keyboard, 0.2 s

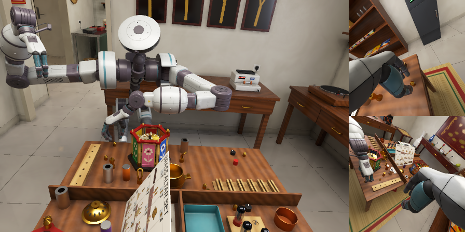R -584 321 998, 0 100 0, 58 0 -81, 24, tips 21 35 153, 30 80 155, 6 81 154. L -272 661 1033, 0 100 0, 96 0 29, 32, tips 21 -32 153, 30 -84 155, 6 -84 154. Base. Camera 1475, 4 44 90, 100 -8 0

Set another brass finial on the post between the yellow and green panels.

L> a1 f17 w3
